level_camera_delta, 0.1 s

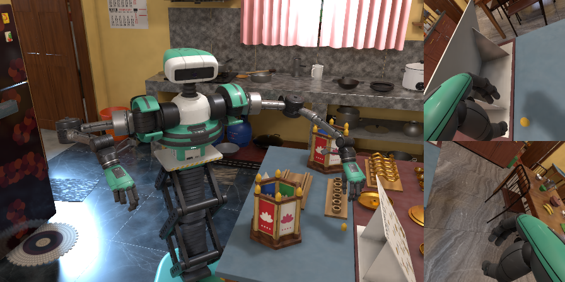R -294 700 1077, 0 100 0, 67 0 -74, 34, tips 15 22 124, 24 71 125, 6 71 125, -10 40 66, -21 39 60. L 556 852 1354, -2 100 0, -20 0 98, 40, tips 15 -19 125, 24 -74 126, 6 -74 125, -10 -40 66, -21 -39 59. Base. Camera 1031, -1 40 92, 100 2 0

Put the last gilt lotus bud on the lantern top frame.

R500500500500500500501t500500500i500500500r500500500l501500499 L502552500500499499500t500500500r500500499l500500500 B500500500
